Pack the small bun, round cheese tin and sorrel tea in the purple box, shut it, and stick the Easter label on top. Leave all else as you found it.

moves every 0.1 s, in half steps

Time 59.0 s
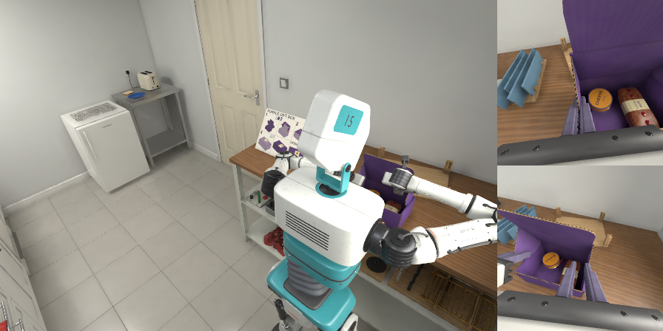C534 R650697486542566562582501443020e674660391 L622725532552567553572500430002e529692543

R471410521500464500506
R481416523502464500500
R489424525502462500515
R499434526502462500500
R505442528504462500511
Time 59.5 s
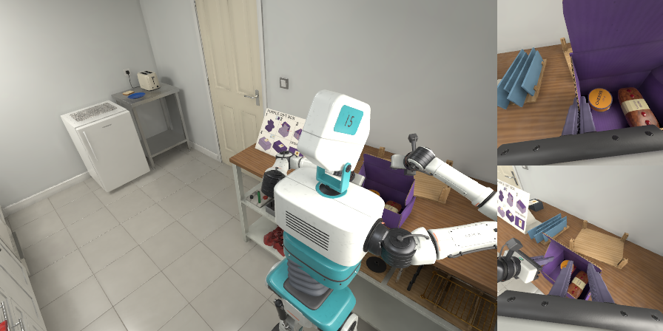C534 R646676493518566573597501475045e673654384 L622725532552567553572500430002e529692543

R510452531504464500500
R514460531502464500511
R518470531502462500500
R520478531502462500509
R524488531504464498500
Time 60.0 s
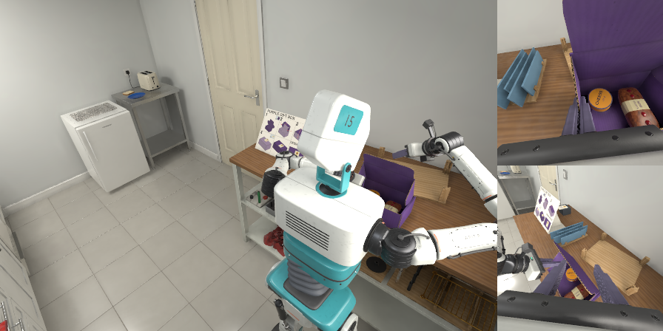C534 R650667500493565576600502507066e673657385 L622725532552567553572500430002e529692543

R524498531504464498508
R525506529502464500500
R525512529502464500500
R525520529502464498500
R523526527502464498500
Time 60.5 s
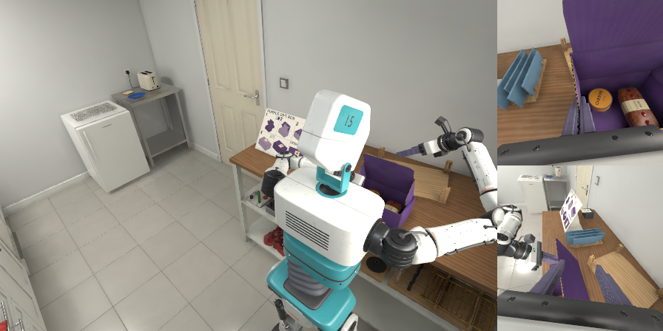C534 R658670509465563569590502544074e673663396 L622725532552567553572500430002e529692543

R519532525502464498500
R517538525502464500500
R515542525502464500500
R509542520504466498500
R496530502502480498500
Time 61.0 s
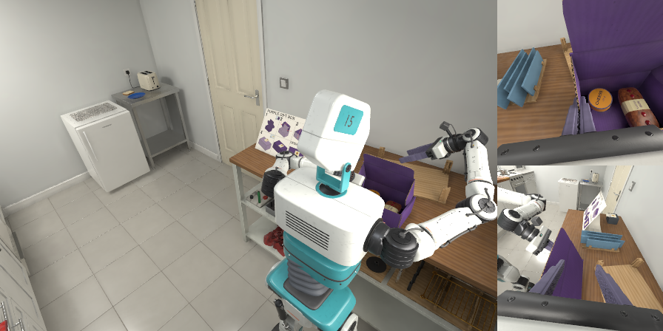C534 R661679515445561556572501569074e669666414 L622725532552567553572500430002e529692543

R483516483
R479514475
R481520477498502502500
R483524481496500504503
R483530481496498504503
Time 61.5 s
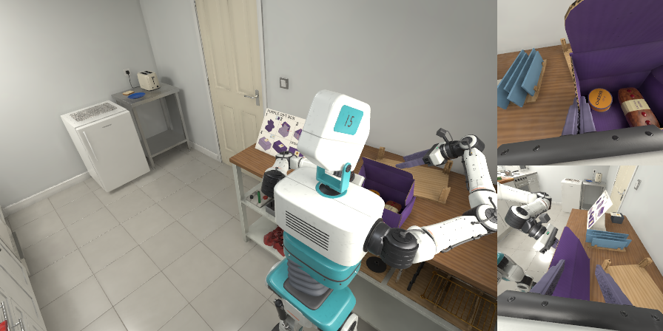C534 R656684509443561555571503571074e671671407 L622725532553566554572500430002e529692543

R485536483496498502500
R487540485496498502500
R489540485496500502500
R489542487496500502500
R491542490496498502500
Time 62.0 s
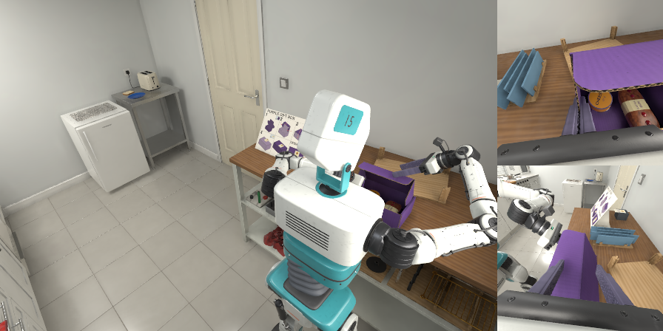C534 R652693506441560553571507571077e672677402 L622725532553566554572500430002e529692543

R496544494494498502500
R502544500494498502497
R506544506496500502500
R508540508496500502488
R508536506496500502500
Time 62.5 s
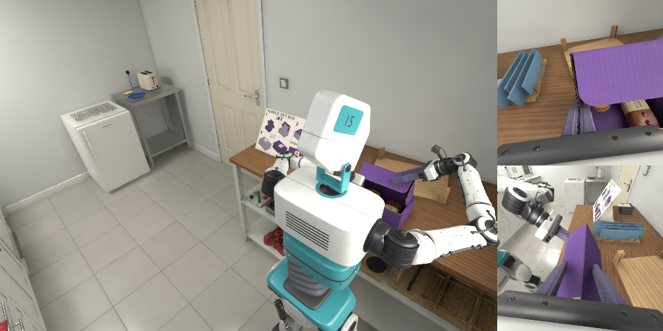C534 R652702506438561550570512571062e672681403 L622725532552567554572500430002e529692543

R506524506
hold
hold
hold
L500502498500500500518
hold
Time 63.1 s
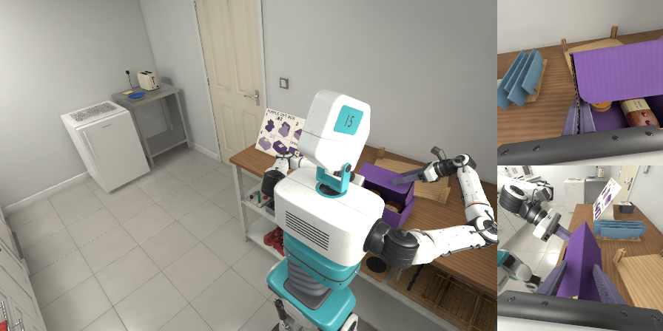C534 R653704507438561550569513571063e671682404 L622725532552566554572500431002e529692543

hold
hold
hold
hold
L490498492496500504500
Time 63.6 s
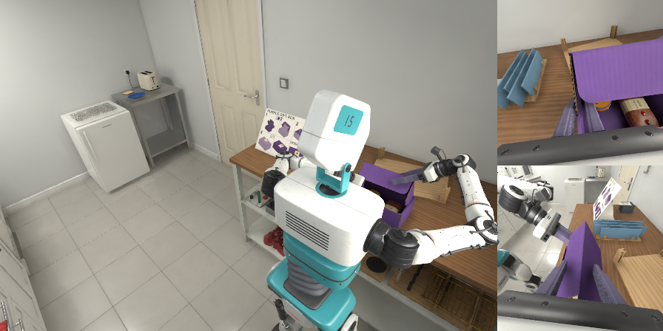C534 R653704507438561550569513571063e671682404 L622725532552567553572500430020e529692542

L469494470489500511500e504484504
L454492454485500515500e508462508
Re502492498 L450490449483500517500e507448510
R498510498504500494500 L447488481487500513500e479450515
R491520490515502485500 L438482531492500506500
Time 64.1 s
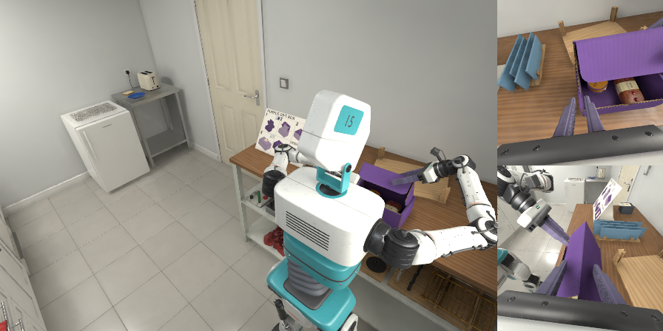C534 R652705506440561552570509571063e672681403 L609722524544578545571500430020e528683545

R485528483521502477500 L448476569494502500500
R481532479523500473500 L478468587490508496500
R481534479525500473500 L505466592488514491503
R483536481525500473500 L515464593489518487500
R485536483523500475500 L513466591491522486508
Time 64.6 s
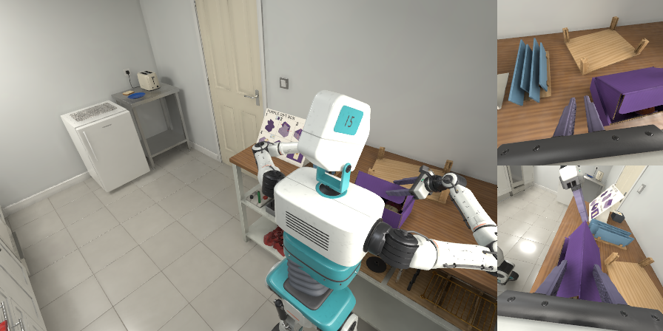C534 R647713501455559567569475568063e673687384 L606713548554578532562488423020e502679547

R487536485523498477500 L507468590495528482500
R491534488521498479500 L502472584499530480512
R493532490517500479500 L496474574501530478500
R494530492515500481500 L491480564505528476505
R494526494515498485500 L485484557507526474500
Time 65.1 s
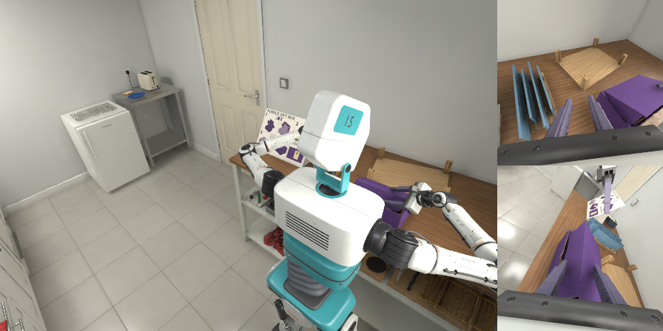C534 R644721498466553578561450561063e671692372 L605706568575565514536479409038e485678543

R496520496504498496500 L481488553509524474504
R496512496487500511500 L478492549513522473500
R498508496475500521500 L474496545515520471505
R498508496471500527500 L468498542515516471500
R498510496471500527500 L462500540517512471505
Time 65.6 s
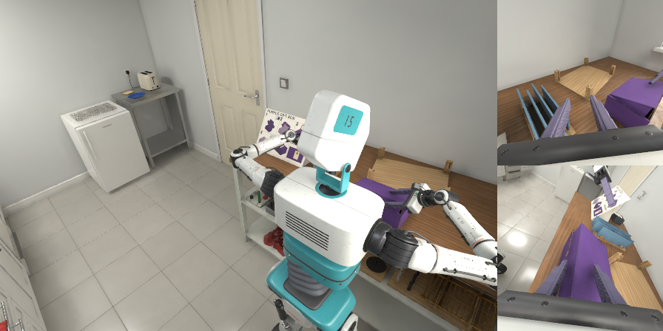C534 R643723497458558570567468567062e671692374 L597704581591542506514484402052e474680537

R496512496471500527500 L454502538519510471500
R496514498473500527500 L446504537522506469506
R496516498473500527500 L436504535524500469500
R498516498475500525500 L426502530523496473504
R498516500479500521500 L419500526525494475500
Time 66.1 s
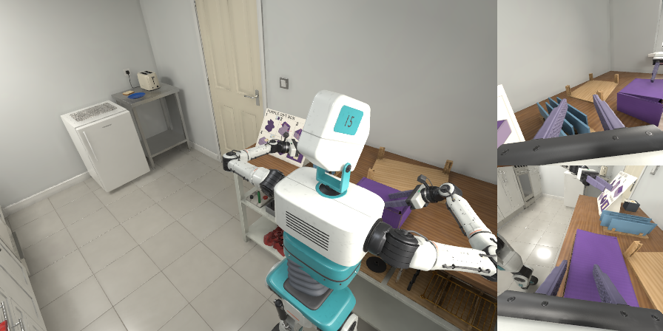C534 R642726496445561557570498571062e671693383 L582705590598518509510499400062e464680531

R500516500483500515500 L415496520525494477500
R500514500490500507500 L413490514525492479500
R500514500494500504500 L412480508525490481500
L406470499527490485500
R498498498498500500494 L402462491529492489500
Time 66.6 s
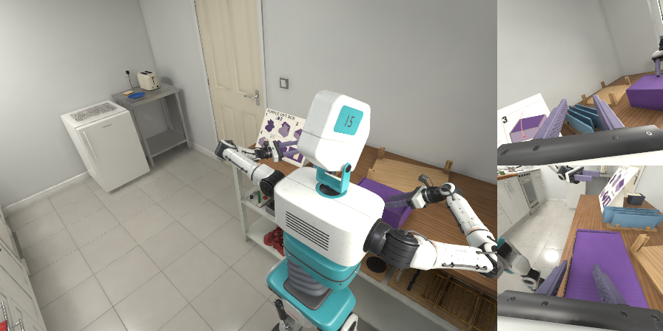C534 R642729496440561552570509571062e671693387 L555700593598496520520523405062e459661527

R494470494 L407450481528494491500
R485440485500500500465e509468484 L413442470528496493500
R466428466 L424436458530500498500
R454438454 L435430449530504500500
R470466468 L447426439528508503500
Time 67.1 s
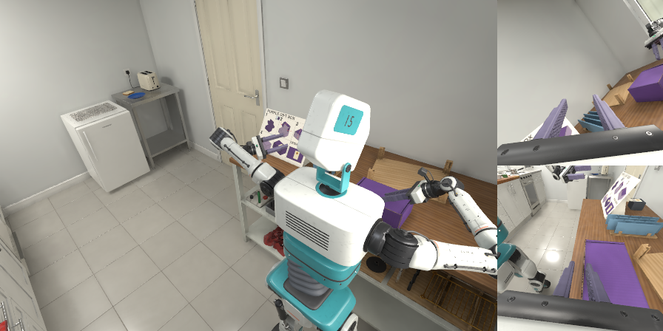C534 R635715488441562552570508571027e673687380 L534683583597488520523549416062e458641518

R491488490 L459428430528510507500
L472432422527514511500e487442431
L482434417525516513500e484452423
L490440411523518517500e482460415
L501450408523520521500e477472409
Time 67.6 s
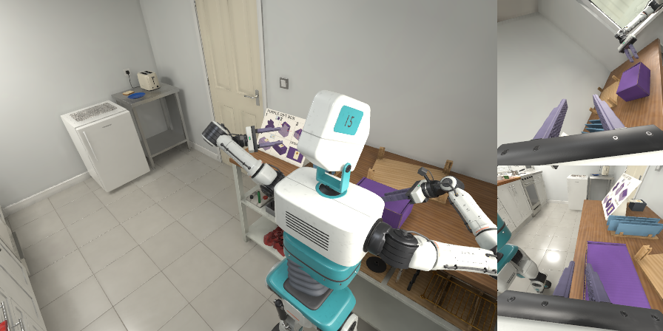C534 R635714488440561552570509571027e673687379 L528665562600499506505570429062e456625499

L505456410523520523500e473486409
L504464420519518521500e476498419
L502482452509510512500e486504453
L501496484502504504500e495504488
hold
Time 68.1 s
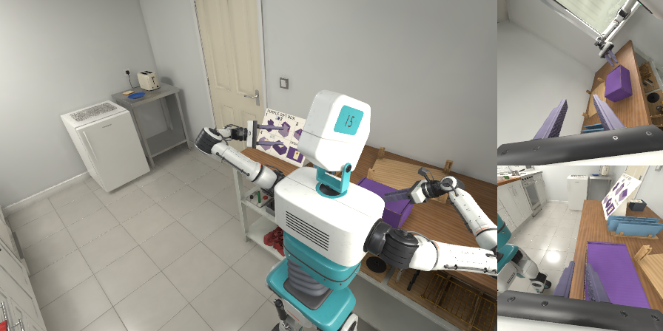C534 R635714488440561551570509571027e673686379 L529659548599511496489577437062e452623482

hold
L500500500
L504502498500502500500
L512508497500504502500
L522514493498508504500
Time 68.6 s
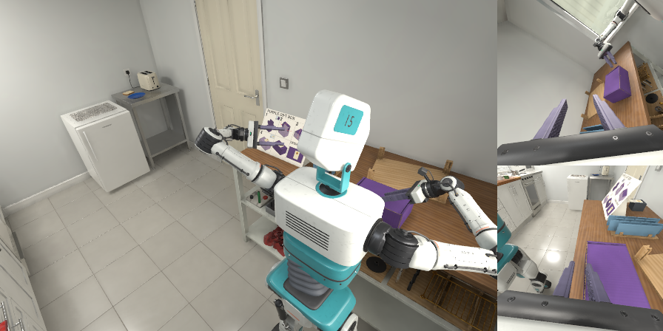C534 R635714488440561551570509571027e673686379 L530660548599512495488577437062e451623483

L535520488496514508500
L543528482494518510500
L549534476494522510500
L556538469492526510500
L560542463492528510500
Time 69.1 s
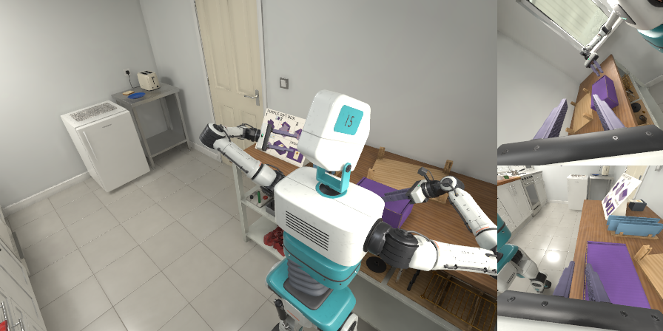C534 R635714488440561551570509571027e673686379 L544669541594519473467570437062e454625495

L562546455492530510500
L563546447492532510500e521522565
L561546443492532508500e523528567
L557546439492532506500
L551542436492530504500
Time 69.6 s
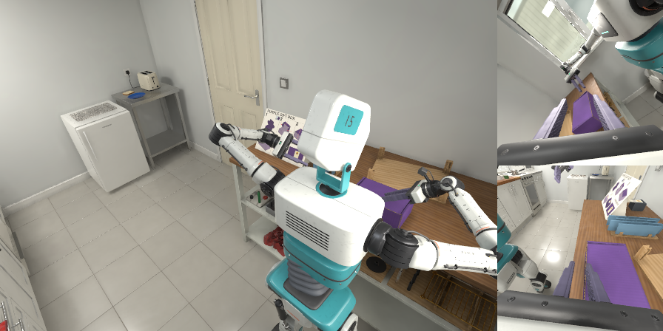C534 R635714488440561552570509571027e673686379 L559681528581523446446563445062e459633513

L545536436494528500500
L541530440494526498500
L537524444496522494500
L532518452496518492500
L528512461497512490500e503586528
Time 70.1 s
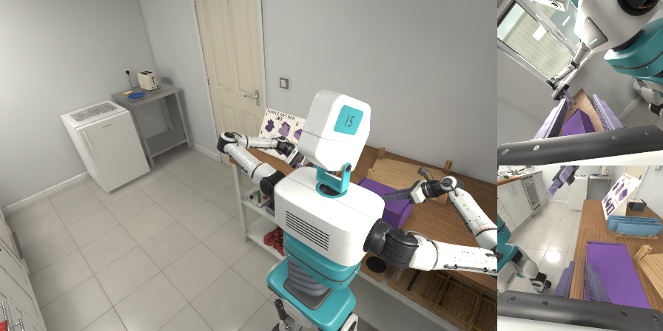C534 R635714488440561551570509571027e673686379 L571689511566516427436563456062e463652527

L523508473499506488500e495592516
L519504485501500486500e486588503
L516502497501492486500e484586493
L512500509501486488500e481582481
L507500520503482488500e477578471
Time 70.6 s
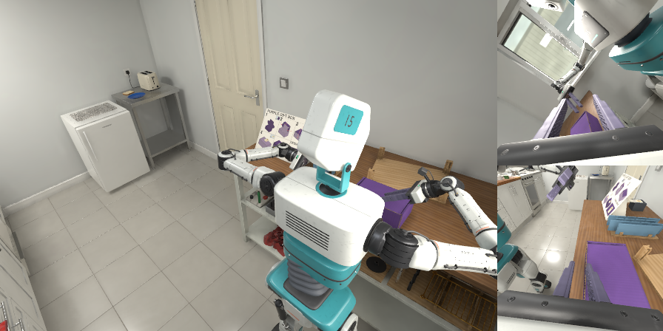C534 R635714488440561551570509571027e673686379 L575689509571508430447571453062e459675527

L498502532503478490500e472570461
L494502542502476492500e472560457
L488504547504474496500e470550452
L482506549504472498500e471542448
L477508551504472498500e473534449
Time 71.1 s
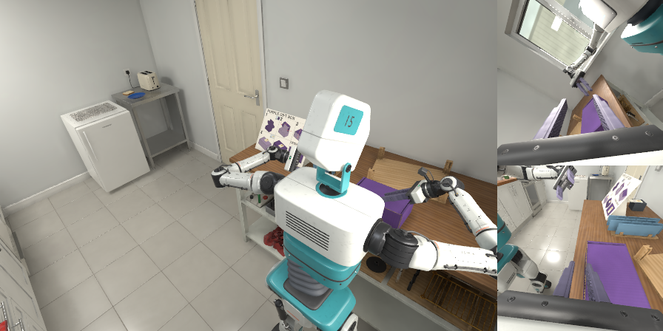C534 R635714488440561551570509571027e673687379 L573690520585506448461574446062e452691515

L473508551504472500500e475526449
L472510549504472502500e478520451
L470510545504476504500e480514455
L470510539504478504500e484508461
L474508533504482502500e486504467
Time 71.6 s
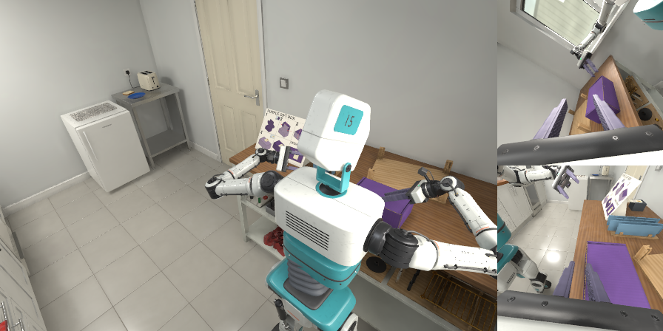C534 R635714488440561551570509571027e673686379 L564693533596509472475576440062e446696502

L479506525502486502500
R500500500 L483504519502490502500
L489502511502494502500
hold
hold
hold
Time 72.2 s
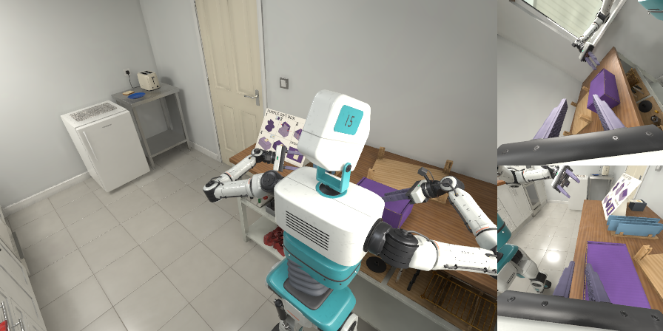C534 R635714488440561551570509571027e673686379 L561694537597511479478577440062e444697497

B500500497
B500500490
B500500481
B500500472
L502500500 B500500464
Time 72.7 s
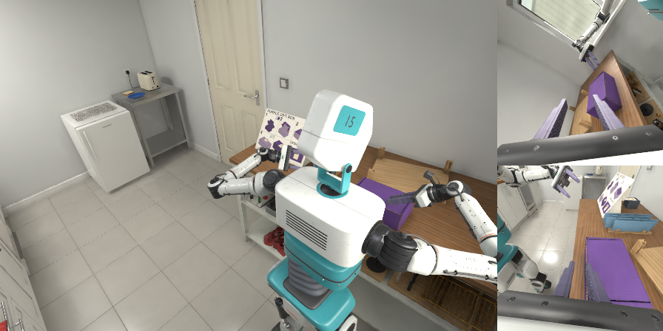C534 R639714482444561555575509566027e670686373 L569694536595511472474577442062e448697503

R500500498 B500500457
B500500450
B500500443
R502500500 L502500498 B500500437
B500500432
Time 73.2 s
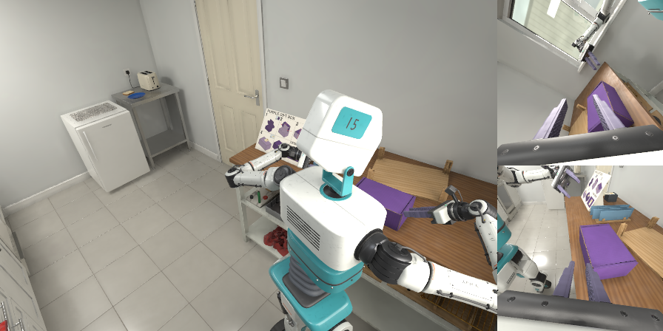C534 R651714460457561566587509549027e659686348 L594694528587511452462577448062e467697521

R500500498 B500500428
B500500424
B500500421
B500500420
B500500419
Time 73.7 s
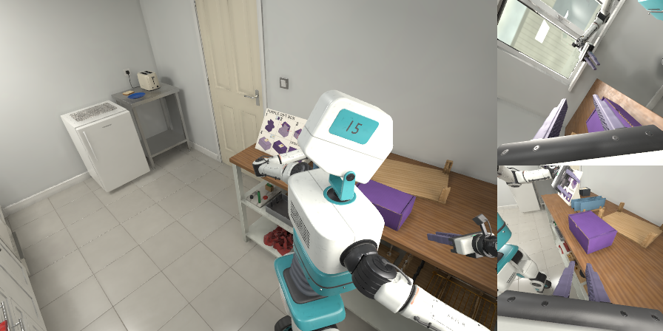C534 R658714427478561576597509521027e633686318 L624694509569511429448577462062e500697539

B500500419
B500500419
B500500421
B500500425
B500500429
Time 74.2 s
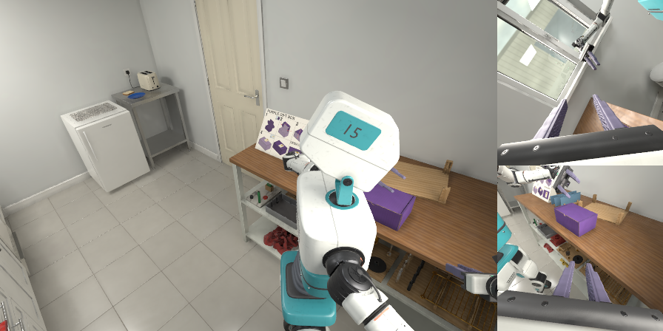C534 R656714394502561579599509491027e599686297 L647694482545511411440577479062e539697547

B500500433
B500500437
B500500443
L500500502 B500500451
R502500502 B500500458
